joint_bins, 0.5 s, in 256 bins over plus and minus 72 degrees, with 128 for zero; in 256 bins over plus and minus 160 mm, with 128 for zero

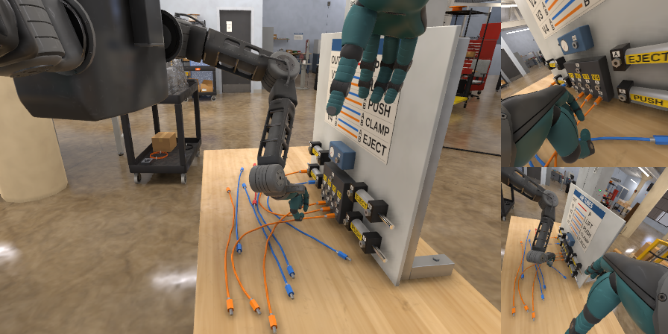R joints 107 62 -94 95 -53 75 148, 512 -244 513, -17 7 -98, 39 92 0, 96, tips 15 -12 123, 21 106 124, 4 106 125, -13 107 122. L joints 74 19 -128 97 -135 97 1, 448 182 88, 30 10 -95, -20 -97 -16, 8, tips 17 -30 106, 18 -64 108, 6 -43 74, -10 -40 66. Torso joints 570. Base. Camera 478 -629 575, -22 90 -38, 97 24 0

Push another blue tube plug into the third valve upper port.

128 128 128 128 128 128 128 255 128 128 128 128 128 128 128 128 128 128 128 128 133 129 123 121 114 95 104 22 128 128 128 128 128 128 128 128 128 128 128 128 128 128 128 128
